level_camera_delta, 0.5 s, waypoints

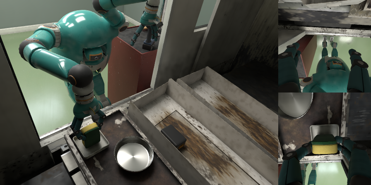R -115 569 430, 10 99 -11, -77 1 -63, 51, tips 0 -34 145, 12 34 146, -12 35 146. L 72 386 880, -7 99 9, -78 0 -63, 126, tips 0 75 145, 12 -74 147, -12 -74 147. Camera 1567, 8 64 76, 99 -12 0

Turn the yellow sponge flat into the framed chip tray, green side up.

R547431521492501494479t500506500i500496500m500493499 L500500500500500500500
